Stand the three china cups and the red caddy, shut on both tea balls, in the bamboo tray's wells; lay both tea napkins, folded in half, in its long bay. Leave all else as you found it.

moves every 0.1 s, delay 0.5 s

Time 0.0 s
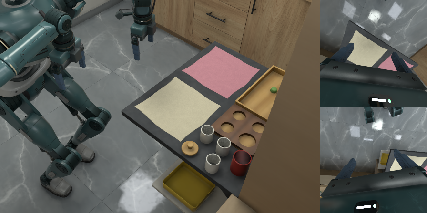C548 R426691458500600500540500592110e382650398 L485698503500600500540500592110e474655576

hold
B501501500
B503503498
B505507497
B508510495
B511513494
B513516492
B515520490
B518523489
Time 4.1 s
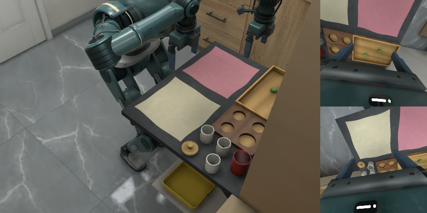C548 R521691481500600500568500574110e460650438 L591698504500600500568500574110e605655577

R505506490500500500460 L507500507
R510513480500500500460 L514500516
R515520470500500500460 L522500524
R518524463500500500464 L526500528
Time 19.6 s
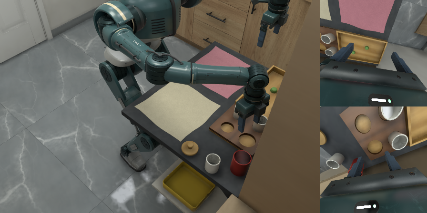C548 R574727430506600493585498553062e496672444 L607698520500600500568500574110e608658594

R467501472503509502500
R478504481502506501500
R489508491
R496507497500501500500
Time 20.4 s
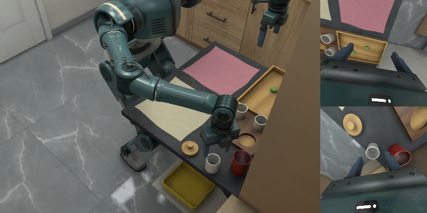C548 R546729406500600500595499530062e476673435 L607698520500600500568500574110e608658594

hold
R501510500
R501521500
R500525499
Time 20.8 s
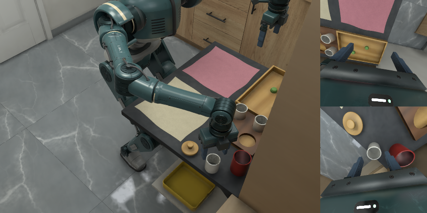C548 R545730406500600500596500529062e476673435 L607698520500600500568500574110e608658594

R500523500
R500516500
R500510500
hold
hold
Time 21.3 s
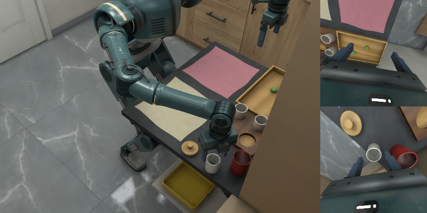C548 R546736406500600500596500529062e477677435 L607698520500600500568500574110e608658594

hold
R500500500500500500478
hold
hold
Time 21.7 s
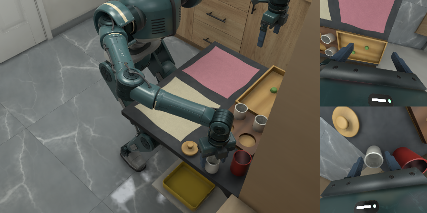C548 R546742406500600500596500529062e477679435 L607698520500600500568500574110e608658594

hold
hold
hold
R500493500
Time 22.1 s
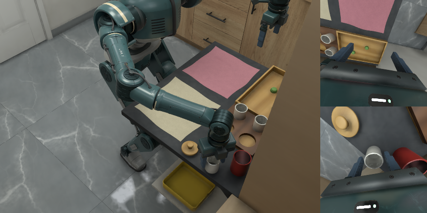C548 R546742406500600500596500529051e477679435 L607698520500600500568500574110e608658594

R501480500
R505472509
R512475526
R518483539
R521493547
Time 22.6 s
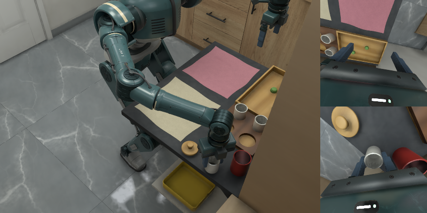C548 R546742406500600500596500529047e477679435 L607698520500600500568500574110e608658594

R522499550e514493505
R523500551500500500500
R522499548
R521500545
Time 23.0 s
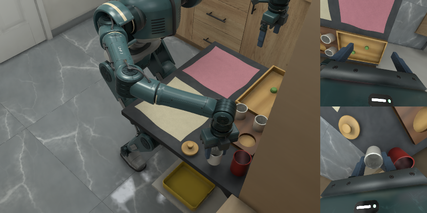C548 R549732413500600500596500529047e478674436 L607698520500600500568500574110e608658594

R516502536
R510506522
R505508510
R501506502
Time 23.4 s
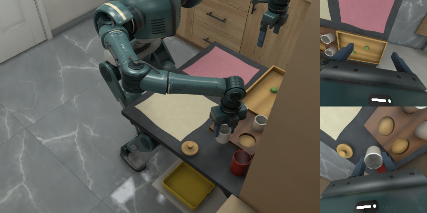C548 R559731435500600500596500529047e485672438 L607698520500600500568500574110e608659594

R500503500
hold
hold
hold
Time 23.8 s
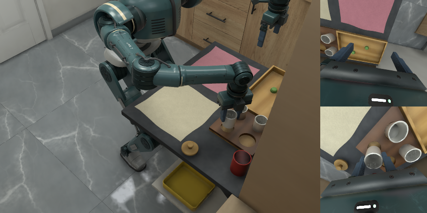C548 R565733448500600500596500530047e490673441 L607698520500600500568500574110e608659594

R499506500
R499513501
R499515500
R499512500
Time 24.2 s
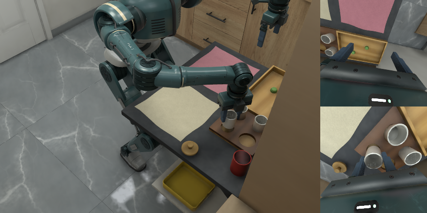C548 R565734448500600500596500529047e490673441 L607698520500600500568500574110e608659594

R500509500
R500507500
hold
hold
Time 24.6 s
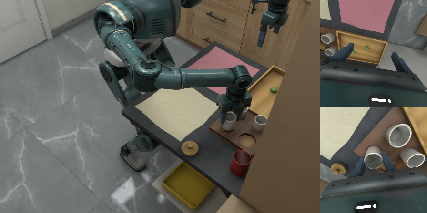C548 R564738448500600500596500529047e490675441 L607698520500600500568500574110e608659594

hold
R500503500500500500529
hold
hold
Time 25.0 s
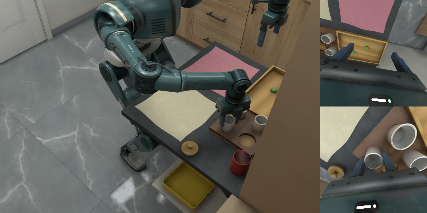C548 R564741448500600500596500529047e490676441 L606698520500600500568500574110e608659594

hold
hold
R500499500
R500493500499500500500
R500483500
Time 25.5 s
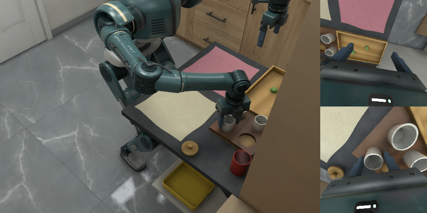C548 R564742448500600501596500529066e490677441 L607698520500600500568500574110e608659594

R500470497497500499500
R501460494494500498500
R502462483491500498500
R504475466490500498500
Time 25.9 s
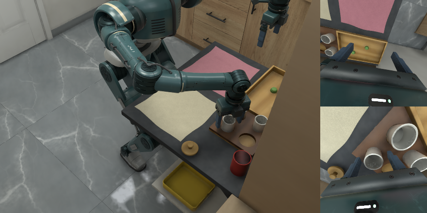C548 R564740449500600500596500529076e490676441 L607698520500600500568500574110e608659594

R505488453491500497500
R505496449492500497500
R505499448491500497500
R505501448491500498500
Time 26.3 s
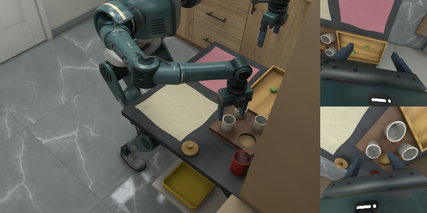C548 R565725445503600491596500530076e489668441 L606698521500600500568500574110e608659594

R505501451492500498500
R505501457493500498500
R503503470494500498500
R502507484
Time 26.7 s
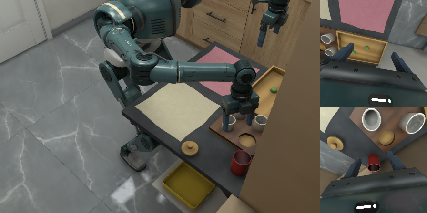C548 R567722423507597478596500529076e488667441 L606698520500600500568500574110e608659594

R501507493
R501505498
R500503500
hold
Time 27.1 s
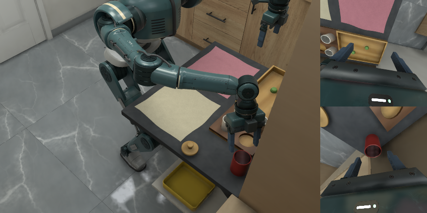C548 R569723405509594469596500529076e491669442 L607698520500600500568500574110e608659594

hold
hold
R501509500
R501518500
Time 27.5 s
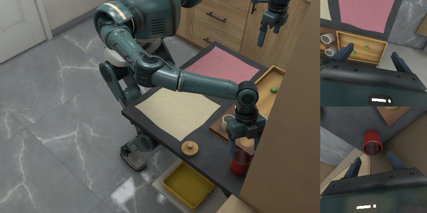C548 R569725403510594468596500529076e492671442 L607698520500600500568500574110e608659594

R500524500
R500524500
R500522500
R500518500
R500512500
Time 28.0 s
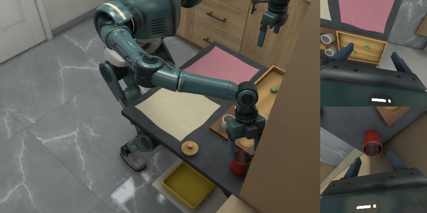C548 R569728403510594468596500529076e492673442 L607698520500600500568500574110e608659594

R500507500
R500503501
hold
R500500500
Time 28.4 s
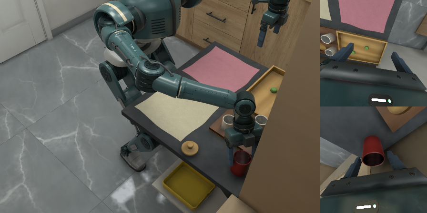C548 R570738403510594468596500529076e492677442 L607698520500600500568500574110e608659594

hold
R500500500500500500477
hold
hold
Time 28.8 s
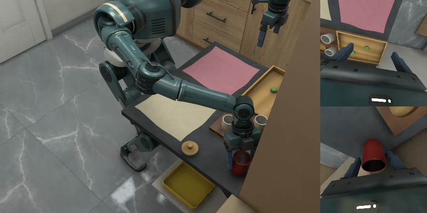C548 R570740404510594468596500529076e492678442 L607698520500600500568500574110e608659594

hold
hold
hold
R500498500
R500488500
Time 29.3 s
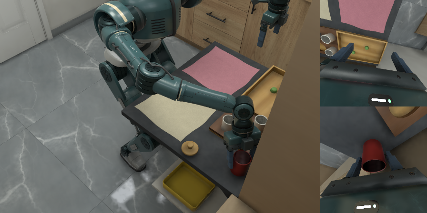C548 R570740404510594468596500529060e492678442 L607698520500600500568500574110e608659594

R501475500
R502462504
R504457511
R511470526e505479506
R517487541e511486508
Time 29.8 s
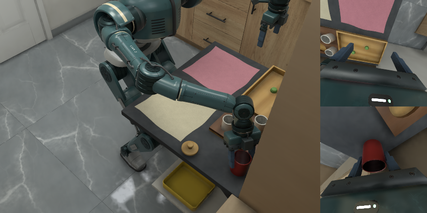C548 R570738403510594468596500529059e492677442 L607698520500600500568500574110e608659594

R520497548
R520501547
R516511538
R511519527
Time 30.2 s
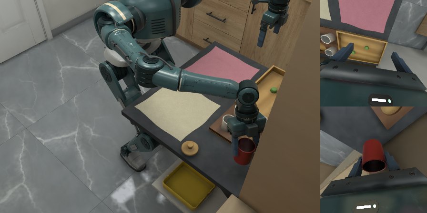C548 R572723409510594468596500529059e493669443 L606698520500600500568500574110e608659594

R505520514
R502515505
R500508501
R500504499
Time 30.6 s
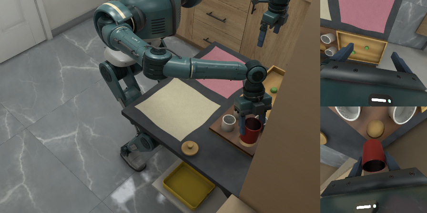C548 R580724429510594467596500529059e499667447 L607698520500600500568500574110e608658594

R500502499
hold
hold
hold
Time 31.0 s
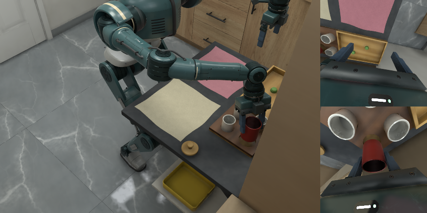C548 R581731432510594468596500529059e501670448 L607698520500600500568500574110e608658594

R500507501
R500514501
R500515501499500500500
R500513500
R500510500
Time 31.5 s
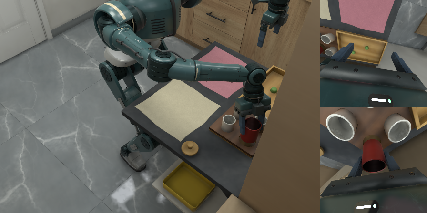C548 R581731432510594468596500529059e501671448 L607698520500600500568500574110e608658594

R500507500
R500503500
hold
hold
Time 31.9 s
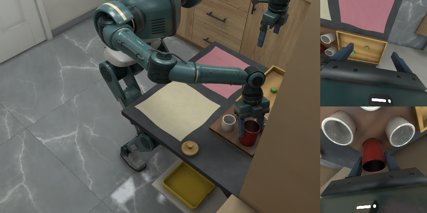C548 R581737433510594467596500529059e502674448 L607698520500600500568500574110e608658594

R500502500500499500517 L505510492500500500460
L511520483500500500460
L516530475500500500460e501508479
R500498500 L518536470499500500460
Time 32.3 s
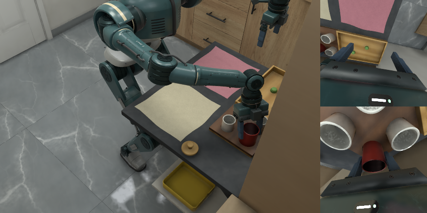C548 R581739433510594467596500529059e502674448 L606698520500600500568500574110e608658594

R500488500501500500500 L520540469499500500460
R498478500502499501500 L519542470500501499463
R491470499504497502500 L515543476
R481469499507495503500 L510541483
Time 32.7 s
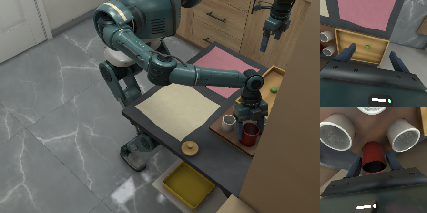C548 R581739433510594467595500530076e502675448 L611706514500600501568500574089e608661588

R467480496508494504500 L505531492e499511493
R455494493508494504500 L502519497499500500500
R450501492508494503500 L500509499
R450501493508494503500 L500505500
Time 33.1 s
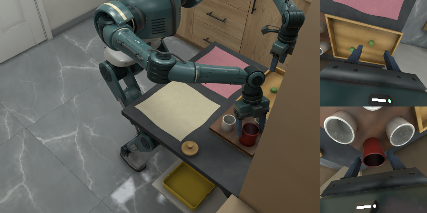C548 R580731433510595470595500532076e500671447 L618724502500600501568499573053e608669576

R450501493508494504500
R450501493507494504500
R450502493507494504500
R452504493508495504500
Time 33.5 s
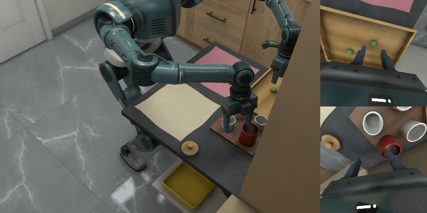C548 R562726430507598482591501541076e483668438 L620734500500600500568500573043e608673573

R462513494506496503500
R474521496504497502500
R486520498
R495513499e497501500
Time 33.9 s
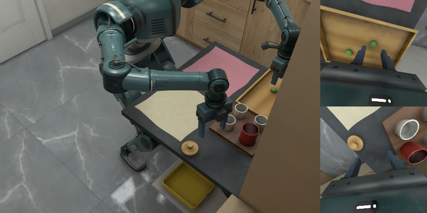C548 R540726427503600493587500549076e463670433 L620735500500600500568500573043e608673573

R500507500
R501504500
hold
hold
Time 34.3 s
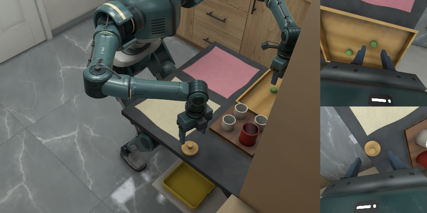C548 R528733425501600500585499553076e453673432 L620735500500600500568500573043e608673573

hold
L501509499
L501518499
L501523500
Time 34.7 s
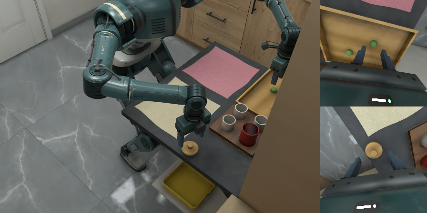C548 R528736425500600500585500553076e453673432 L620735500500600500568500573043e608673573

L500524500
L500522500
L500518500
L500511500
L500507500
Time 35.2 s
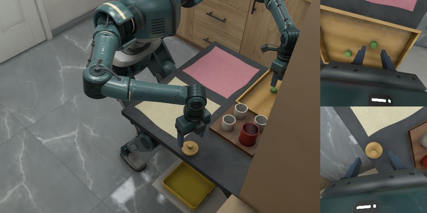C548 R528736425500600500585500553076e453673432 L620740499500600500568500573043e608676573

hold
hold
hold
L500499500500500500481
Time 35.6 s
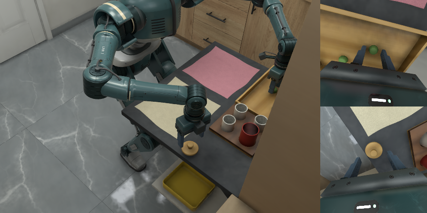C548 R528736425500600500585500553076e453673432 L620748499500600500568500573043e608680572

hold
L500500500
hold
hold
hold
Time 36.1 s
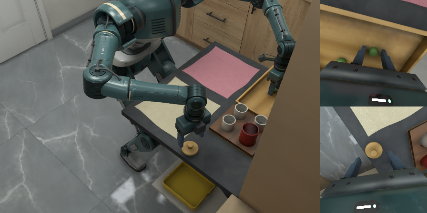C548 R528736425500600500585500553076e453673432 L620750499500600500568500573043e608681572

L500494500
L500482500499500499500
L500468499497502497500
L501457498495503496500e502477510
L497454490494504495500
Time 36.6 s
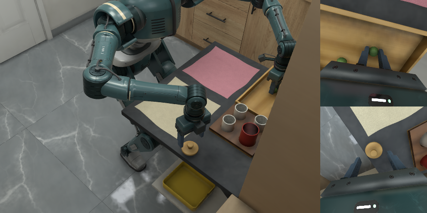C548 R528736425500600500585500553076e453673432 L620749499500600500568500573027e608681572

L488460478493505494500
L480472467492505494500
L476487459493504494500
L474497454494504495500e488497467
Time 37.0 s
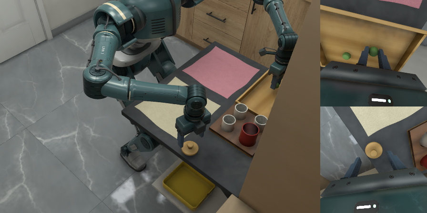C548 R528736425500600500585500553076e453673432 L620737499504600496570501571027e608674575

L472500453494504495500e486498467
L472499454493504495500e484499466
L472500454493504495500e482500468
L473500454493504495500
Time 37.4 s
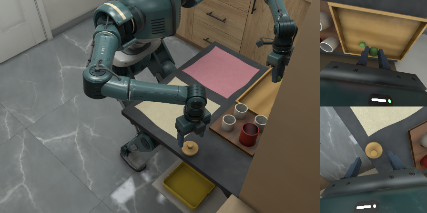C548 R528735425500600500585500553076e453673432 L613724486512598484575501566027e606669569

L472499454493504495500
L473499455494504495500
L473499455494504495500
L474502457493504495500e470502470
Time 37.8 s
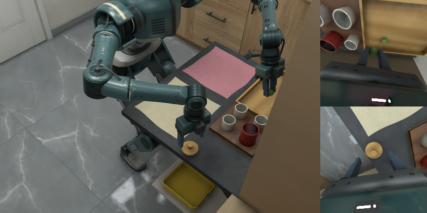C548 R528736425500600500585500553076e453673432 L601724465518595474579501561027e599668554

L477505461493504495500e471504474
L484508472495503496500
L492512487
L498511496
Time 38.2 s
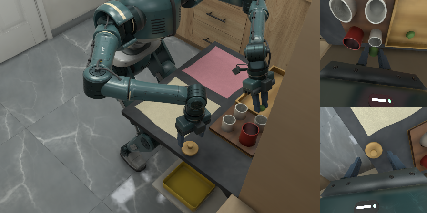C548 R528735425500600500585500553076e453673432 L589724445523591465583501556027e587671539

L500507499
hold
L500501500
hold
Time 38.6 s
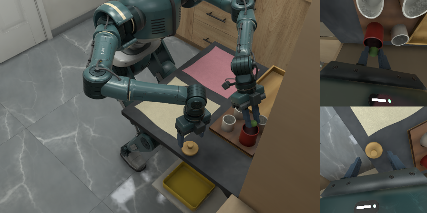C548 R528736425500600500585500553076e453673432 L581727433526587458585500553027e578673530

hold
L500500500500500500517
hold
hold
